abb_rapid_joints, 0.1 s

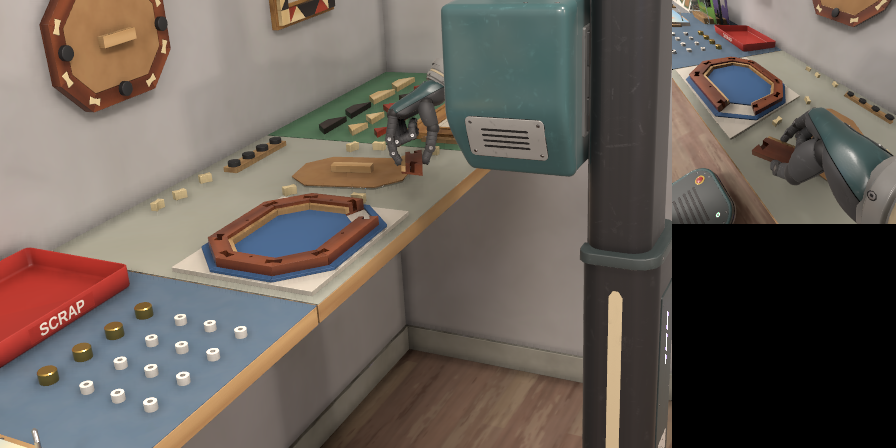R joints 93 103 -111 135 100 -37 1, 329 -212 65, -15 38 -91, 89 45 4, 19, tips 15 23 124, 15 69 125, 7 45 63, -10 43 56, -22 42 51. Torso joints 676. Base. Camera -379 1159 577, 50 -78 -38, -86 -50 -9
MoveAbsJ [92.8,102.8,-111.0,135.4,100.0,-36.9,1.5], vmax, fine, tool0;
g_MoveTo 18.6;
Set_thumb [15.3,23.1,124.1];
Set_index [15.2,68.9,125.3];
Set_middle [6.6,44.5,62.8];
Set_ring [-10.4,43.1,55.7];
Set_little [-21.8,41.8,50.5];
Set_torso [675.9];
Set_base [0.0,0.0,0.0];

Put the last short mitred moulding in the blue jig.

MoveAbsJ [90.8,91.3,-111.0,137.5,93.6,-32.0,8.8], vmax, fine, tool0;
g_MoveTo 3.4;
Set_thumb [16.4,37.1,121.0];
Set_index [17.0,55.2,122.1];
Set_middle [6.6,44.6,62.7];
Set_ring [-10.8,43.7,55.4];
Set_little [-21.4,41.8,50.5];
Set_base [-0.1,-0.1,0.0];
